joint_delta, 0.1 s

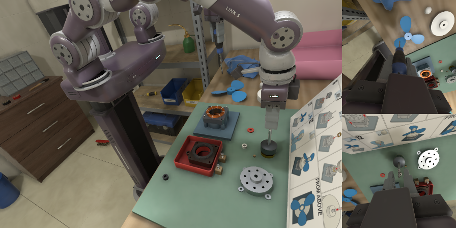R joints -7 56 15 58 1 50 7, 582 -121 144, 0 1 -100, -1 -100 -1, 24. L joints 11 -5 40 108 0 37 40, 352 243 257, 0 0 -100, 77 -63 0, 29. Torso joints 804. Base. Camera 584 -545 497, -49 66 -57, 87 43 -24

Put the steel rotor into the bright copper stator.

R501552509474500465498500 L500500500500500501500472 B500500500
